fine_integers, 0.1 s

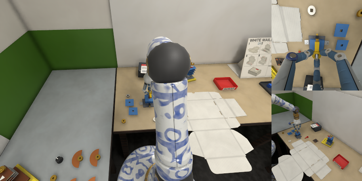R 503 -88 118, -1 0 -100, 63 78 0, 21, tips 0 -19 147, 16 9 146, -16 10 146. Base. Head -15 47. Camera 17 131 691, 66 -17 -73, -26 -97 0
50342,-8808,11814,-10456,-29545,-20,2145,0,-1910,14671,1599,935,14630,-1588,960,14607,0,0,0,-2583,8218

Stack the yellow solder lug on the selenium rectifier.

50354,-8791,9668,-10454,-29547,-16,697,0,-1279,14374,1008,593,14365,-1023,631,14362,1,0,0,-2584,8218
